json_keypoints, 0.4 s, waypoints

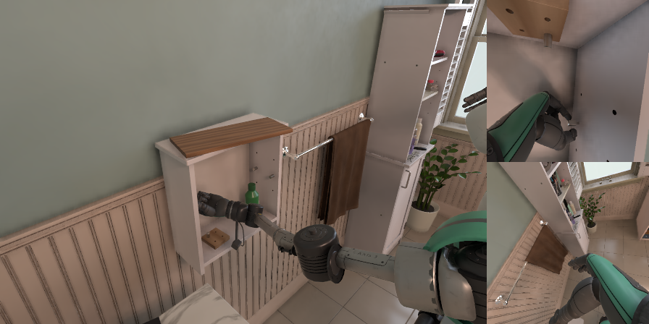R 245 -481 431, 74 36 -57, 12 -90 -41, 96, tips 15 -12 123, 21 106 124, 4 106 125, -13 107 122, -28 104 102. L 751 291 170, 38 75 54, -86 8 50, 8, tips 15 -31 124, 15 -64 126, 7 -43 67, -10 -41 60, -22 -40 53. Camera 46 685 704, 66 -60 -45, -68 -73 -2
{"right": {"points": [156.3, -524.1, 499.2, 238.5, -429.0, 454.9, 251.9, -533.7, 406.7], "thumb": [14.9, -12.0, 123.1], "index": [21.1, 105.6, 124.2], "middle": [3.9, 106.3, 125.3], "ring": [-12.5, 106.7, 121.6], "little": [-28.1, 104.4, 102.2]}, "left": {"points": [704.9, 200.8, 105.2, 738.5, 291.9, 177.2, 762.7, 289.7, 163.2], "thumb": [15.0, -30.6, 124.4], "index": [15.5, -63.9, 126.1], "middle": [6.6, -43.3, 67.3], "ring": [-9.7, -41.3, 59.8], "little": [-22.1, -40.3, 53.0]}}

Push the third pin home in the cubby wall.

{"right": {"points": [156.4, -524.1, 499.2, 238.6, -429.0, 454.9, 252.0, -533.6, 406.8]}, "left": {"points": [703.7, 190.2, 104.2, 738.3, 280.4, 176.6, 761.6, 278.6, 162.8], "thumb": [15.1, -30.9, 124.5], "index": [15.5, -62.8, 125.1], "middle": [6.6, -42.2, 72.1], "ring": [-9.7, -41.3, 62.7], "little": [-21.1, -39.5, 57.8]}}
